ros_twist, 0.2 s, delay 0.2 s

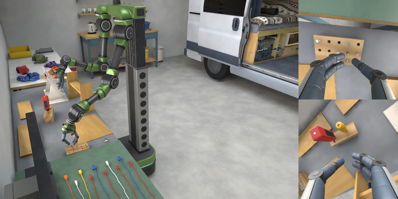R 552 -142 261, 27 8 -96, -49 -85 -21, 17, tips 0 -18 145, 12 17 147, -12 17 146. L 613 468 87, 0 0 -100, 100 1 0, 16, tips 0 17 146, 12 -17 146, -12 -16 147. Base. Camera 788 1901 1045, -43 -79 -43, -88 48 -1

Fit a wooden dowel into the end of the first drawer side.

right_twist: {linear: {x: 0.000, y: 0.000, z: 0.000}, angular: {x: 0.00, y: 0.00, z: 0.00}}
right_gripper: {position: 0.018}
right_thumb: {thumb_x: 0.000, thumb_y: 0.000, thumb_z: 0.000}
right_index: {index_x: 0.000, index_y: 0.000, index_z: 0.000}
right_middle: {middle_x: 0.000, middle_y: 0.000, middle_z: 0.000}
left_twist: {linear: {x: -0.004, y: -0.004, z: -0.070}, angular: {x: 0.00, y: 0.00, z: 0.00}}
left_gripper: {position: 0.017}
left_thumb: {thumb_x: 0.000, thumb_y: 0.000, thumb_z: 0.000}
left_index: {index_x: 0.000, index_y: 0.000, index_z: 0.000}
left_middle: {middle_x: 0.000, middle_y: 0.000, middle_z: 0.000}
cmd_vel: {linear: {x: 0.000, y: 0.000}, angular: {z: 0.00}}
